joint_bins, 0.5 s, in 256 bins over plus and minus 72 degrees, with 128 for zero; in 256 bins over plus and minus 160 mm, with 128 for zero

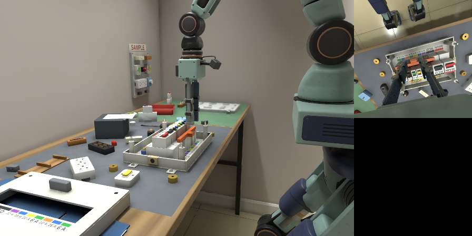R joints 0 18 0 127 0 35 0, 401 3 897, 0 0 -100, 0 100 0, 37. Torso joints 339. Base. Camera 140 797 1093, 36 -90 -23, -93 -36 -2

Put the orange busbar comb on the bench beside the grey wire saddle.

126 136 127 130 127 118 130 69 128 128 128 128
